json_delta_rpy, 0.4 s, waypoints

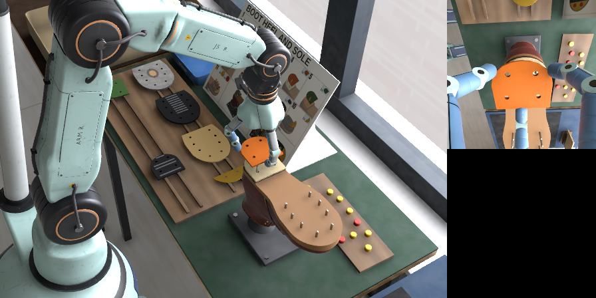R 381 -19 1049, 1 2 -100, 84 -54 -1, 73, tips 0 -43 146, 39 23 146, -39 22 146. Base. Camera -129 -738 1947, 35 60 -72, 86 -50 1

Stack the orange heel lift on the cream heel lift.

{"arm": {"position": {"x": 4.2, "y": -10.1, "z": -7.6}, "rotation": {"roll": -1.0, "pitch": 0.1, "yaw": -0.1}, "grip": 0.41, "thumb": {"thumb_x": 0.0, "thumb_y": 8.2, "thumb_z": -1.2}, "index": {"index_x": -11.0, "index_y": -5.8, "index_z": -2.2}, "middle": {"middle_x": 11.4, "middle_y": -6.5, "middle_z": -1.7}}, "base": {"forward": -0.6, "left": -0.3, "turn_left": 0.0}}
